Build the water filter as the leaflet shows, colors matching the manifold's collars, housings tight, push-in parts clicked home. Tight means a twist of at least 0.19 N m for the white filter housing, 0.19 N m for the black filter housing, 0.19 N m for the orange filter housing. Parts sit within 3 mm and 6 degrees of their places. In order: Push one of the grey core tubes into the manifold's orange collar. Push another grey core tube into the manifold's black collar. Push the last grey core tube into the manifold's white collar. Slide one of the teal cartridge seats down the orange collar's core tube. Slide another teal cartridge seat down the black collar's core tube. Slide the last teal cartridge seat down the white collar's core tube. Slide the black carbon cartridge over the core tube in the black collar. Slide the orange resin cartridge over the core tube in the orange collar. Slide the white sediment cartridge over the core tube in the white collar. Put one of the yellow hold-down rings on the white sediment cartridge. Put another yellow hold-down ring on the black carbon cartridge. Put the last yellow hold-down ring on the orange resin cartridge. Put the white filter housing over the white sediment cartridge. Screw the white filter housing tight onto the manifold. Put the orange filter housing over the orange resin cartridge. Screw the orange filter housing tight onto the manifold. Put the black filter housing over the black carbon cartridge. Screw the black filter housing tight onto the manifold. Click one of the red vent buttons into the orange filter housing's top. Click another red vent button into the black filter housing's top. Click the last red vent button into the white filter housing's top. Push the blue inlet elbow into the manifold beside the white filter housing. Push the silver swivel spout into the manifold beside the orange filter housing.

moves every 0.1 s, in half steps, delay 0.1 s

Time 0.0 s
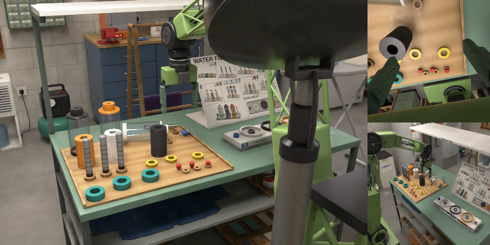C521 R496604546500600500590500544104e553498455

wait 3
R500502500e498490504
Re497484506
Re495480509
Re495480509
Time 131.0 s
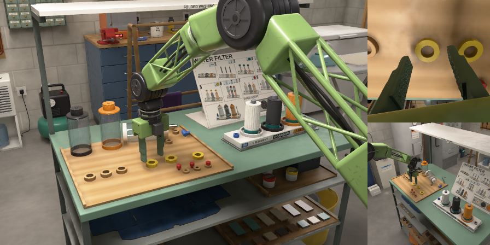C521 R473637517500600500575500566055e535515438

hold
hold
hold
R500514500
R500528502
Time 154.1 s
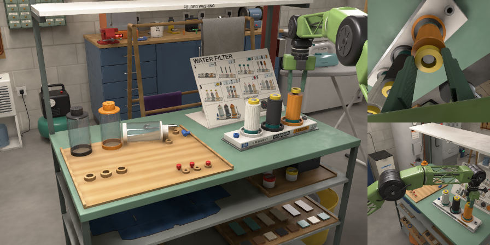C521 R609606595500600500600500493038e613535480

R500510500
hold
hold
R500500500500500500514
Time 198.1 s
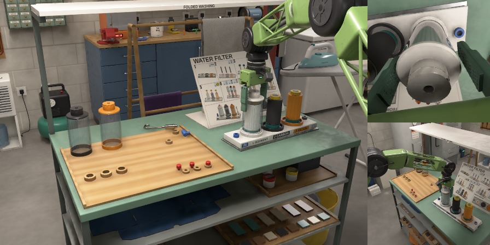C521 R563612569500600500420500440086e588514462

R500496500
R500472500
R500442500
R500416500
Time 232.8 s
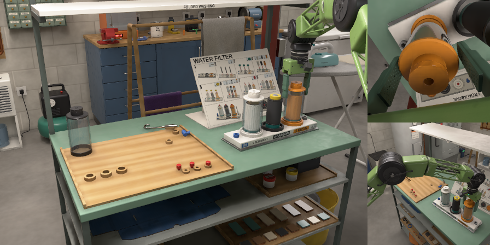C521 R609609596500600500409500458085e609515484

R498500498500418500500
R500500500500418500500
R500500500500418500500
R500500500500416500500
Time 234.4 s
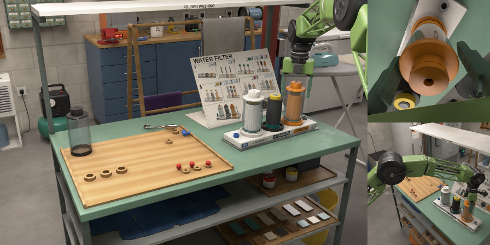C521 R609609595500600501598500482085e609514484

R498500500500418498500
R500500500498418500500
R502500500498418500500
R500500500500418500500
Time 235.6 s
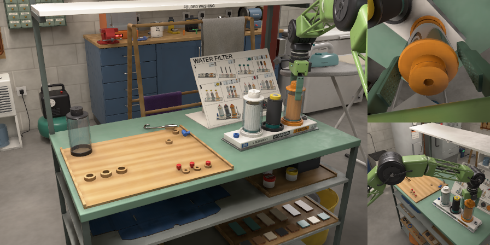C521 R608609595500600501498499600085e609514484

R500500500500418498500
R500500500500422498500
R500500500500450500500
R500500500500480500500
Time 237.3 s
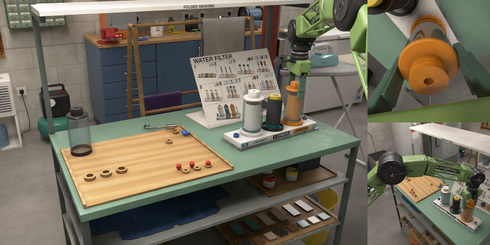C521 R609609595501600500493500600073e609514484

R498502502502584502500
R500502502502584502500
R500502502502582502500
R500502502502582502500
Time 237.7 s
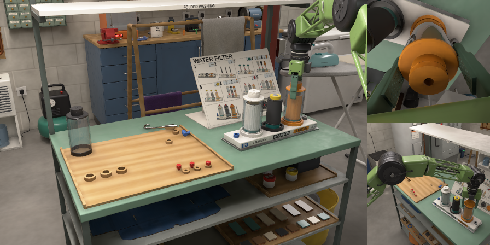C521 R609609595501600500553500585073e609515484

R498502502502584502500
R498502502502584502500
R500502502502584502500
R500502502504584502500
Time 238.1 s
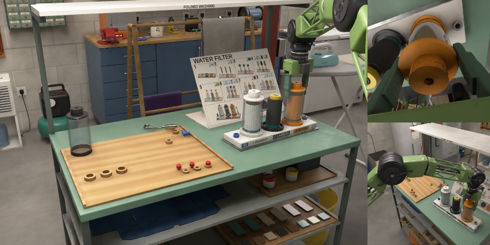C521 R609609595501600500592500539073e609515484

R500502502504584500500
R500502502502582500500
R500502502502582500500
R500502502502584500500
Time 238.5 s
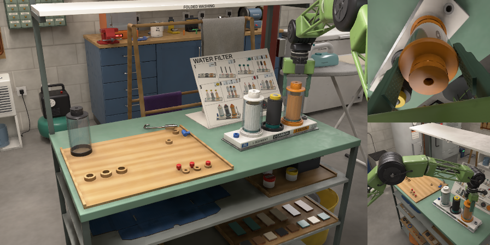C521 R608609595500600500598500478073e609515484

R500502502502584500500
R500502502502584500500
R500502502502584500500
R502502502502582500500
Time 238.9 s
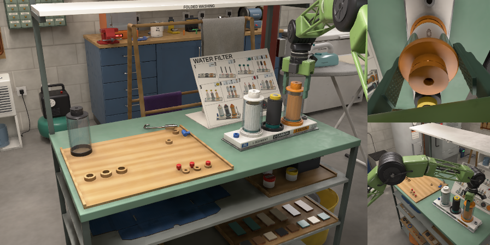C521 R608609595500600500566500425073e609515484

R502502502502582500500
R502502502502584500500
R500502502502584500500
R500502502502584500500
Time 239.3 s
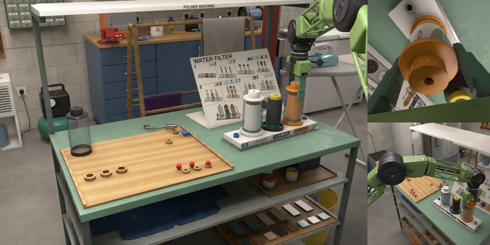C521 R608609595500600500502500400073e609515484

R502502502502584500500
R502502502502582500500
R502502502502570500500
R502502502502544500500
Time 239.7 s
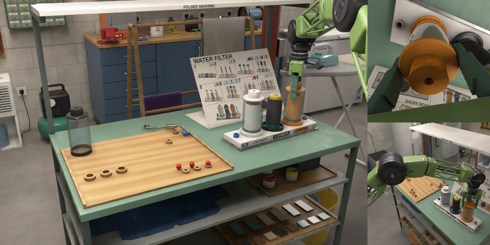C521 R608609595500600500451500413073e609515484

R502502502502524500500
R502500500502516500500
R502500500502514500500
R502500500502514498500
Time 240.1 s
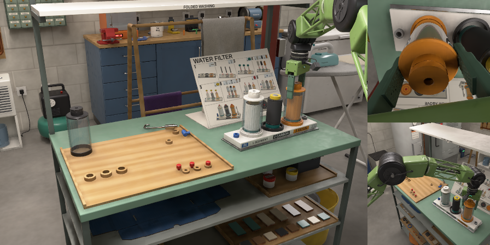C521 R608609595500600500431500427073e609515484

R502500502502514498500
R502500502502516500500
R502500500502516498500
R502500500502514498500
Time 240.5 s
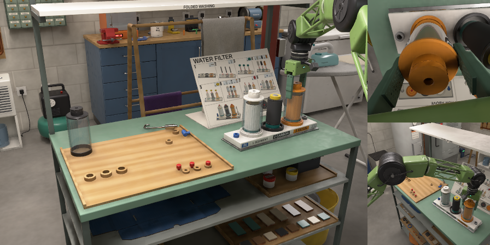C521 R608609595500600500423500436073e609515484

R502500500502514498500
R502500500502510498500
R502500500502508498500
R502500500502506498500
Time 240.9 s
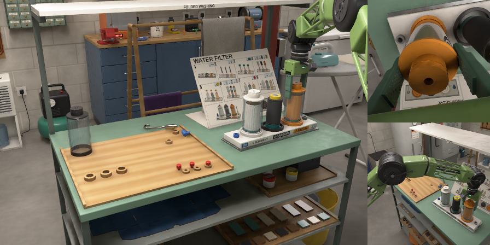C521 R608609595500600500419500442073e609515484

R502500500502506498500
R502500500502506498500
R502500500502508498500
R502500500502512498500
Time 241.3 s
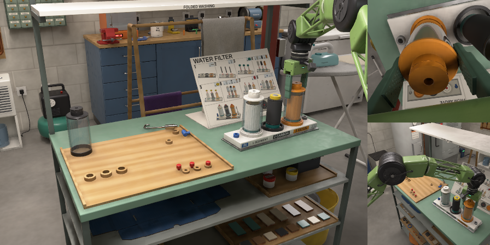C521 R608609595500600500416500445073e609515484

R502500500502516498500
R502500500502516498500
R502500500502514498500
R500500500500500500500
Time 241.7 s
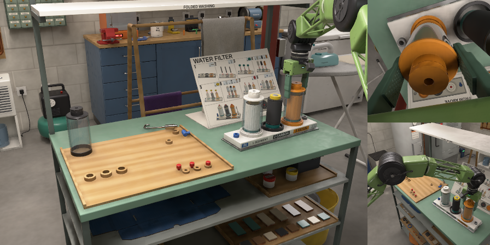C521 R608609595500600500413500451074e609515484

hold
hold
hold
hold
R500500500500498500510
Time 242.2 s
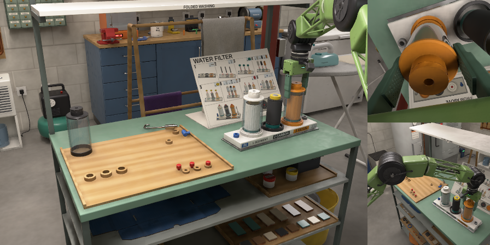C521 R609609595500600500412500452073e609514484

R500500500500498500504
R500500500500498500510
hold
hold
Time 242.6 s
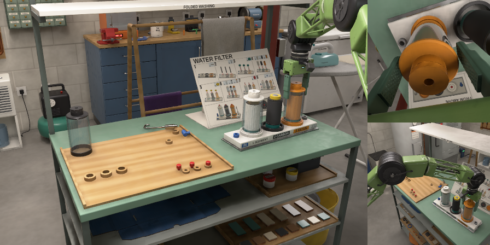C521 R609609595500600500413500451086e609514484

R500482500
R500456500
R500430500
R498420500500500500508
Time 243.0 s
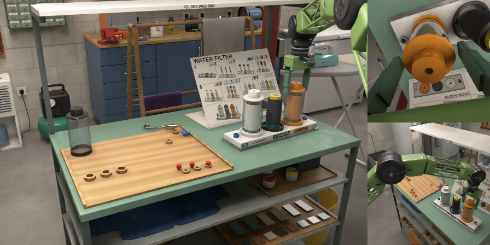C521 R609601595500600500413500451086e609512482

R479418492500490500500
R450426483500478500500
R425438474500470500500
R416448471500464500500
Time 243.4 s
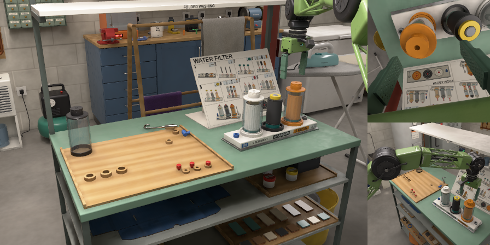C521 R599586592500600500420500440094e604507477

R412460467500462500500
R410480467498462500500
R406502468498462500500
R406520468500462500500
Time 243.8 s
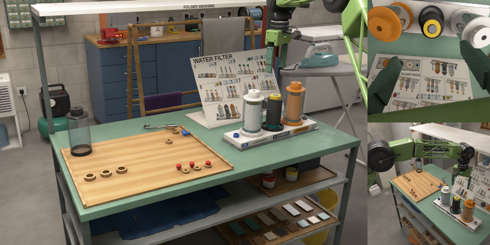C521 R583580586500600500438500422094e597502473

R406536466500462500500
R406544466500460502500
R406552466500462502500
R408556468500462500500
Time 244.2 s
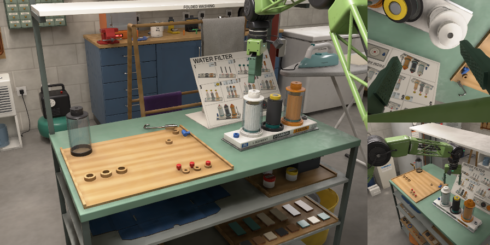C521 R562588579500600501463500407094e586500469

R410560469500462500500
R410564469500462500500
R414564467500462500500
R414566469500462500500
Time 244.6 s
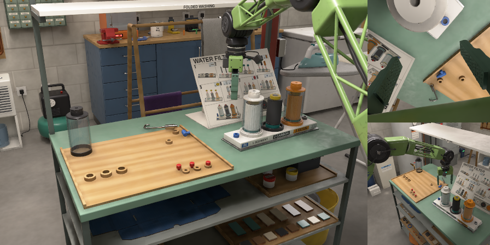C521 R543601572500600500490501400094e576501467

R429558475498468502500
R446546480498476502500
R469526489500486500500
hold
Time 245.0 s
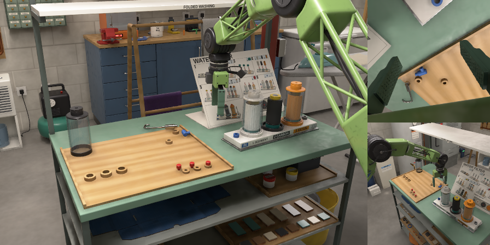C521 R529613567500600500512500401094e567504467

R498500498
hold
hold
hold
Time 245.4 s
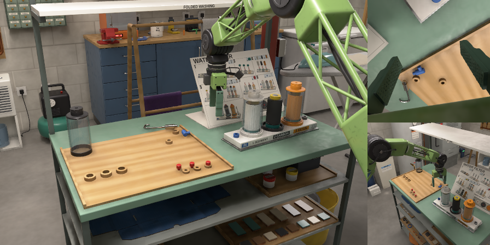C521 R528613567500600500513500401094e565504467

B501500502
B507500514
B515501532
B523502548
B526501554
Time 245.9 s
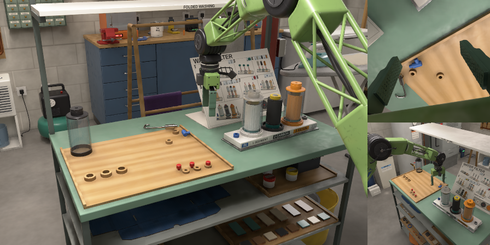C521 R518613565500600500517500401094e559504467

B524500549
B517500535
B507500516
hold
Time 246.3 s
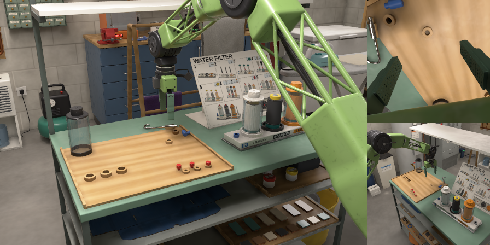C521 R480613558500600500531500405094e535504467

hold
hold
hold
hold
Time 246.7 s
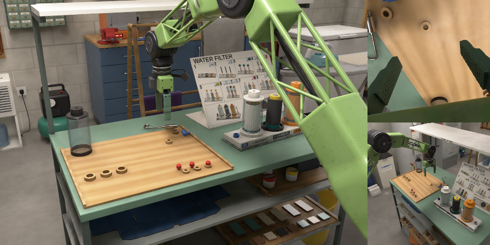C521 R481613558500600500531500405094e536504467

R485502488500492500500
R467506473500482500500
R447508459500474500500
R439510452500468500500
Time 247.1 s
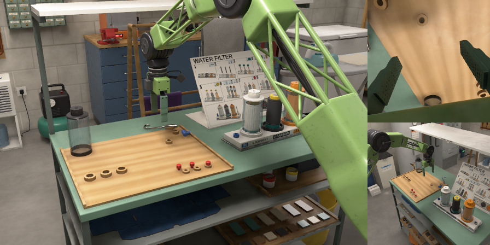C521 R475614553500600500542500409094e533504464

R432510447500464500500
R432510447500464500500
R434510447500464500500
R432512445500464500500
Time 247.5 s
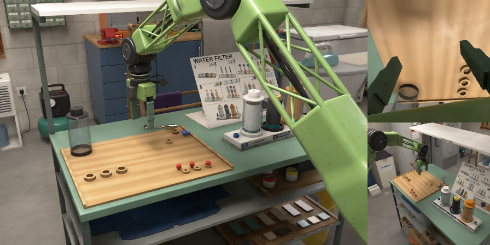C521 R462616543500600500562500421094e526504460

R432510447500464500500
R430510449498464500500
R428510451498464500500
R427512454500466500500
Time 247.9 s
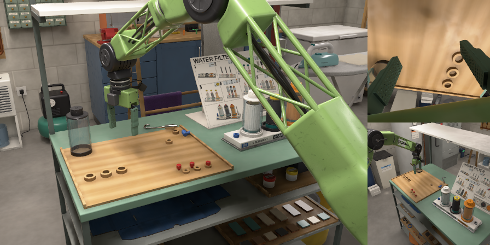C521 R447618532500600500581500441094e518505454

R423510456500466500500
R419508460500464500500
R414508465500464502500
R410506469500464502500
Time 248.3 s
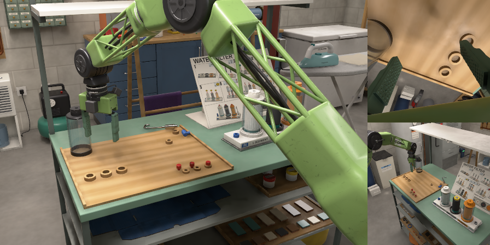C521 R428620522500600500594500467094e505511449

R407506476500466500500
R406506484500468500500
R430506499500474500500
R458504517500484500500
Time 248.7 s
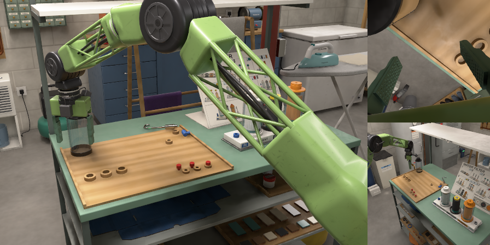C521 R410621518501600500599499490094e494521448

R482500516
R492500505500498502500
hold
hold
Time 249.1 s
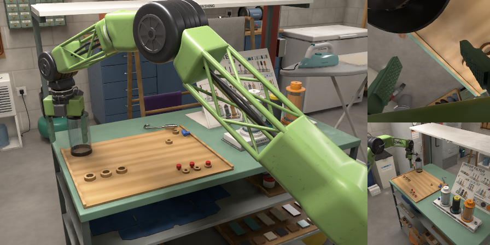C521 R407621520500600500600500493094e492524450

hold
hold
R506500521
R511500545
R509500561
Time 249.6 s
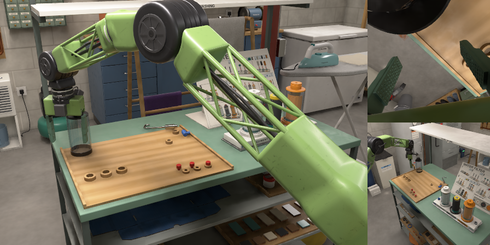C521 R408621523500600500600500493094e493526452

R505498564
R505502562
R504502560
R503500546
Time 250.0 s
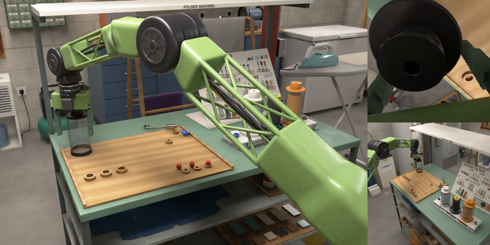C521 R409621537500600500600500493094e492535461

R501502532500500500500
R502500516
hold
hold
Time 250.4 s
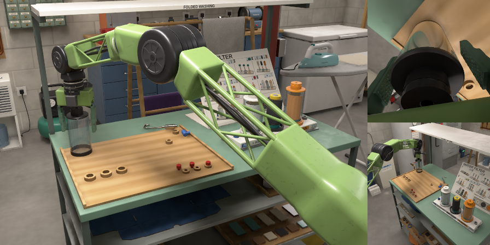C521 R410622542500600500600500493094e492539464

R500498500500500500467
hold
hold
hold
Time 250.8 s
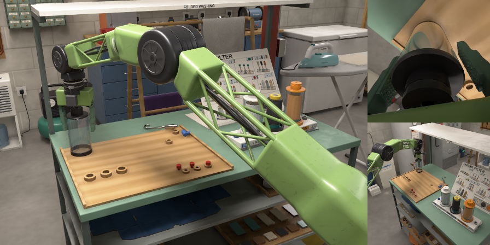C521 R410621542500600500600500493080e492539464

hold
hold
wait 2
R500490500
R506480499500498500500
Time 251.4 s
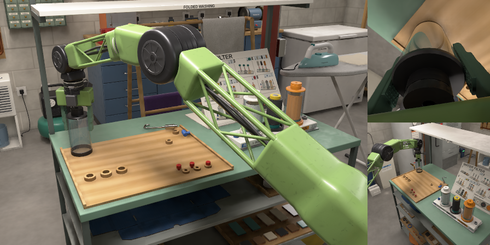C521 R410621542500600500600500493073e492539464

R533470492500488500500
R565466485500478500500
R590466476500470500500
R600476473500464500500
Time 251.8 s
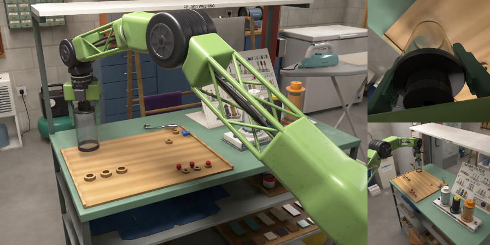C521 R422615540500600500600500508073e501524460

R604482473500462500500
R606480475498464498500
R604480473498464498500
R598482475500464498500
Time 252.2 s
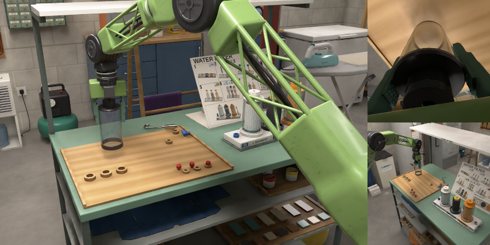C521 R444611534500600500594500535073e516506454

R582484479500470500500
R559490484500480498500
R531494493500490498500
hold
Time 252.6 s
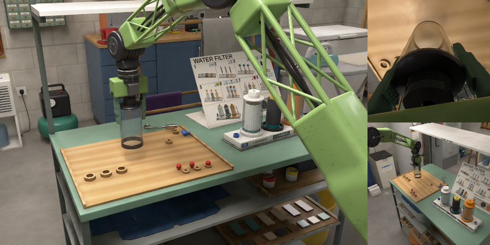C521 R457609531500600500587500549073e524498450

hold
hold
B499500499
B498500489
B497500473
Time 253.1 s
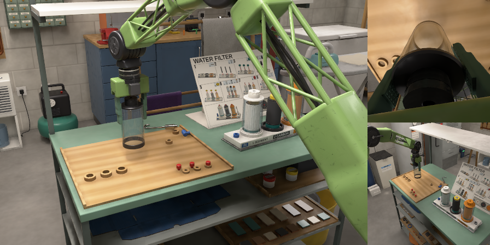C521 R458609531500600500587500549073e526497451

B495500455
B493501443
B492501438
B493499441
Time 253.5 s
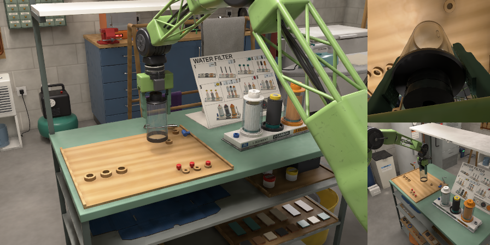C521 R481609545500600500592500539073e538497458

B494499451
B496500467
B498500486
hold
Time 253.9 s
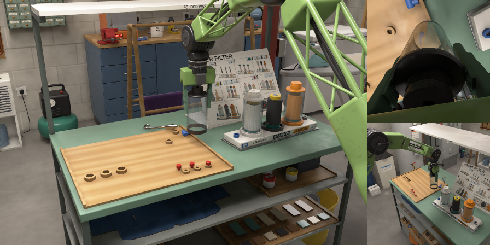C521 R514609560500600500597500525073e558497465

hold
hold
hold
R514486497500492500500
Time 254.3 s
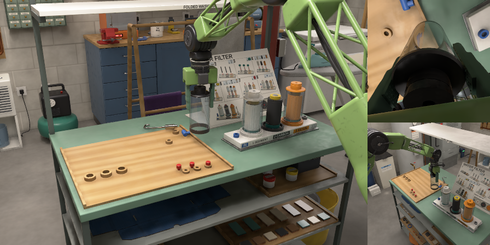C521 R513609560500600500597500525073e557497465

R529472493500482500500
R545456491500472500500
R553450488500466500500
R559446488500464500500
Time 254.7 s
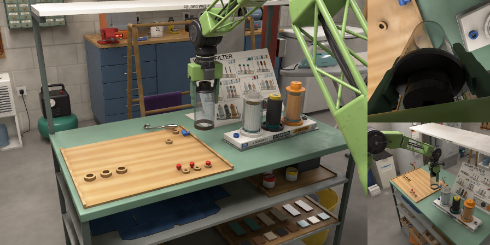C521 R520602559500600500592500540073e563491461

R559442488500464500500
R557444488498464498500
R559446488498462498500
R557446488500462500500
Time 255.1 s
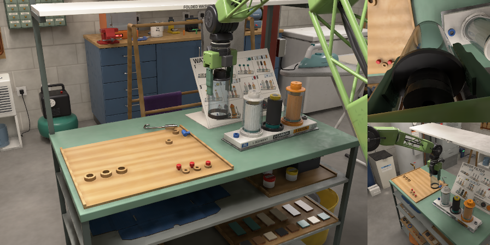C521 R533590556500600500578500563073e572484454

R559444488500464500500
R557444488500464500500
R557446490500464500500
R557446490500464500500
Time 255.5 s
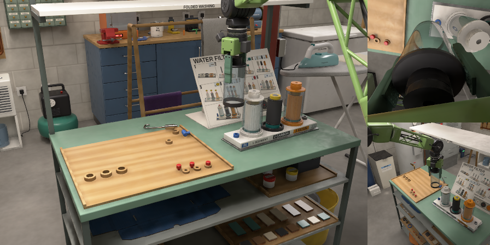C521 R545579553500600500557500582073e579478448

R557446490500464500500
R558452494500464498500
R556458500500462498500
R553468508498462500500
